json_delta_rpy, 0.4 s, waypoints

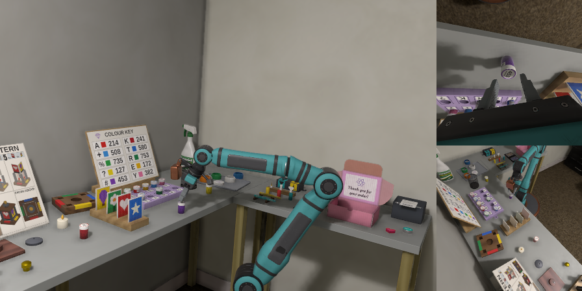R 323 214 1017, 31 25 -92, -63 77 0, 46. Camera -1062 1256 1609, 73 -65 -19, -66 -75 7

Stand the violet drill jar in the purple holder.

{"arm": {"position": {"x": 0.4, "y": 1.0, "z": -26.7}}}
